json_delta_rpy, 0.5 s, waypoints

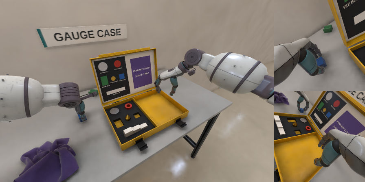R 829 -180 132, 0 -1 -100, 44 90 -1, 55, tips 22 20 153, 30 96 154, 6 96 154. L 726 321 41, 0 0 -100, -82 -57 0, 48, tips 22 -24 153, 34 -93 154, 9 -93 154. Base. Head 0 35. Camera 237 0 545, 82 0 -57, -1 -100 0

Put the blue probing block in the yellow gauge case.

{"right": {"position": {"x": 0.3, "y": 0.1, "z": -0.4}, "grip": 0.47, "thumb": {"thumb_x": 0.0, "thumb_y": -0.1, "thumb_z": 0.0}, "index": {"index_x": 0.0, "index_y": 0.0, "index_z": 0.5}, "middle": {"middle_x": 0.0, "middle_y": -0.1, "middle_z": 0.2}}, "left": {"position": {"x": -1.0, "y": 0.0, "z": -0.6}, "grip": 0.15, "thumb": {"thumb_x": 0.5, "thumb_y": -17.7, "thumb_z": -2.7}, "index": {"index_x": -0.9, "index_y": 11.3, "index_z": -1.2}, "middle": {"middle_x": -0.4, "middle_y": 11.5, "middle_z": -2.1}}}
